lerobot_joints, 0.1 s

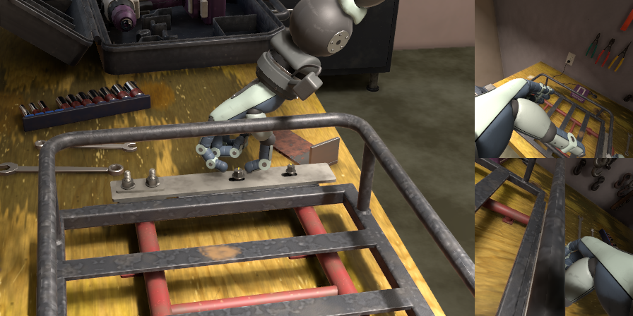R joints 135 -8 13 99 26 -8 56, 581 -155 979, 10 22 -97, 68 -72 -9, 11, tips 14 23 91, 14 56 92, 5 37 62, -8 34 55. L joints 158 49 66 103 57 -16 30, 517 160 1351, 33 -78 -53, -86 -48 17, 81, tips 13 10 103, 18 -89 104, 3 -89 105, -11 -90 102. Torso joints 756. Camera 1046 505 1470, -50 -71 -50, -83 56 2
{"right_j1.pos": 135.0, "right_j2.pos": -8.4, "right_j3.pos": 12.8, "right_j4.pos": 98.7, "right_j5.pos": 25.5, "right_j6.pos": -8.2, "right_j7.pos": 55.8, "right_grip.pos": 13, "right_thumb_x.pos": 14.1, "right_thumb_y.pos": 23.1, "right_thumb_z.pos": 90.9, "right_index_x.pos": 14.3, "right_index_y.pos": 56.0, "right_index_z.pos": 91.8, "right_middle_x.pos": 4.9, "right_middle_y.pos": 36.8, "right_middle_z.pos": 61.8, "right_ring_x.pos": -8.2, "right_ring_y.pos": 33.7, "right_ring_z.pos": 55.3, "left_j1.pos": 157.7, "left_j2.pos": 48.8, "left_j3.pos": 65.8, "left_j4.pos": 102.6, "left_j5.pos": 56.8, "left_j6.pos": -15.6, "left_j7.pos": 30.5, "left_grip.pos": 100, "left_thumb_x.pos": 12.6, "left_thumb_y.pos": 10.3, "left_thumb_z.pos": 103.3, "left_index_x.pos": 17.8, "left_index_y.pos": -89.0, "left_index_z.pos": 104.3, "left_middle_x.pos": 3.3, "left_middle_y.pos": -89.5, "left_middle_z.pos": 105.3, "left_ring_x.pos": -10.6, "left_ring_y.pos": -90.1, "left_ring_z.pos": 102.1, "t1.pos": 756.1}

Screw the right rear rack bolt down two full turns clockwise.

{"right_j1.pos": 135.1, "right_j2.pos": -7.3, "right_j3.pos": 12.1, "right_j4.pos": 99.4, "right_j5.pos": 23.1, "right_j6.pos": -5.9, "right_j7.pos": 52.2, "right_grip.pos": 13, "right_thumb_x.pos": 14.0, "right_thumb_y.pos": 22.5, "right_thumb_z.pos": 90.9, "right_index_x.pos": 14.2, "right_index_y.pos": 56.0, "right_index_z.pos": 91.7, "right_middle_x.pos": 4.8, "right_middle_y.pos": 36.7, "right_middle_z.pos": 61.5, "right_ring_x.pos": -8.2, "right_ring_y.pos": 33.8, "right_ring_z.pos": 55.0, "left_j1.pos": 157.7, "left_j2.pos": 48.8, "left_j3.pos": 65.8, "left_j4.pos": 102.6, "left_j5.pos": 56.8, "left_j6.pos": -15.6, "left_j7.pos": 30.5, "left_grip.pos": 100, "left_thumb_x.pos": 12.6, "left_thumb_y.pos": 10.3, "left_thumb_z.pos": 103.3, "left_index_x.pos": 17.8, "left_index_y.pos": -89.0, "left_index_z.pos": 104.3, "left_middle_x.pos": 3.3, "left_middle_y.pos": -89.5, "left_middle_z.pos": 105.3, "left_ring_x.pos": -10.6, "left_ring_y.pos": -90.1, "left_ring_z.pos": 102.1, "t1.pos": 756.1}
